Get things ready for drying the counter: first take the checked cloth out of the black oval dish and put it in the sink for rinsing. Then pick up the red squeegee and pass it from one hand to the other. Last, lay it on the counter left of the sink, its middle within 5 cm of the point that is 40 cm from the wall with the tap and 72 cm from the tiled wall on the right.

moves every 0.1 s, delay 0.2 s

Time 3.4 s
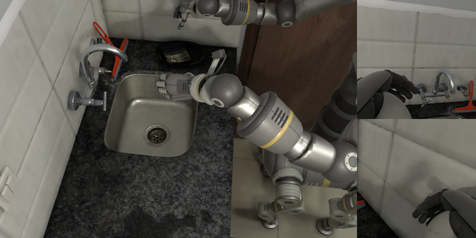C556 R503747536458591499478491597048t512509605i518569605m503570605r490570602l477569593e604726520 L501682404495569572600502504070t513502605i518420605m503419605r490419602l477419589e592685343

R499526500e498531490 L497526500e495532500
R500528500e498532491 L499528500500500499500e496532499
R500525500500500500500e498531492 L500525500e496529498
R500523500500500499500e498530493 L499523500e496527497
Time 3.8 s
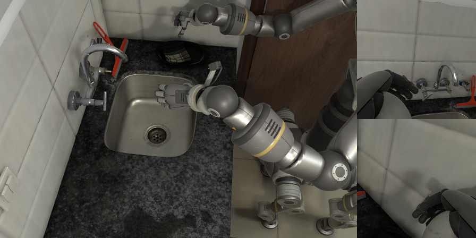C556 R503759536459591498478492597048t512509605i518569605m503570605r490570602l477569593e604740516 L500694404496569572600501504070t513502605i518420605m503419605r490419602l477419589e590699344

R500521499e497529495 L499520500e495525497
R500520500e497529496 L500519500e495525497
R500520500e497530494 L500520500e495525496
R500520500e496530494 L499521500500500499500e495525496
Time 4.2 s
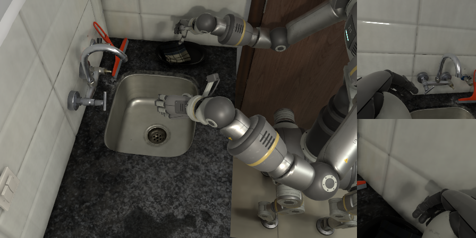C556 R503769536460592498478492597048t512509605i518569605m503570605r490570602l477569593e603753513 L500704404496569572600501504070t513502605i518420605m503419605r490419602l477419589e588711342

R499519500e496530494 L499520500e494524495
R499519500e496530493 L500518500e495524495
R500518500e496530491 L501518500e495524494
R500516500e495530490 L501517500500500501500e496523494
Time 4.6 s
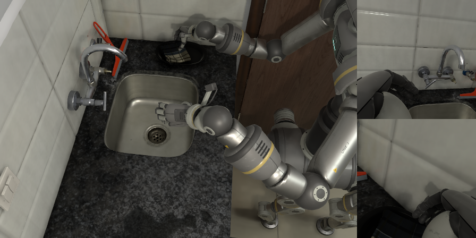C556 R503778536460592498478492597048t512509605i518569605m503570605r490570602l477569593e601767510 L500713404497569572600500505070t513502605i518420605m503419605r490419602l477419589e586722341

R500515500e495529489 L502515500e496523494
R500511500501500501500e494528487 L502511500e495521494
R500505500501500502500e493523486 L503505499501500501500e495516495
R500498500e494510487 L503498499e497508498
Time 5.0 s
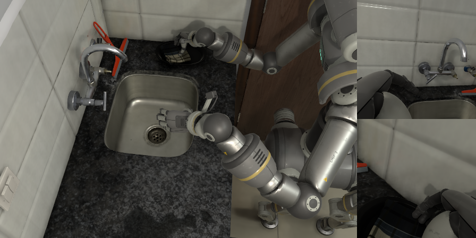C556 R503784536460592499478492597048t512509605i518569605m503570605r490570602l477569593e598780505 L501720404496569572600501505070t513502605i518420605m503419605r490419602l477419589e583732338

R500496500 L502496500500500501500
hold
hold
hold
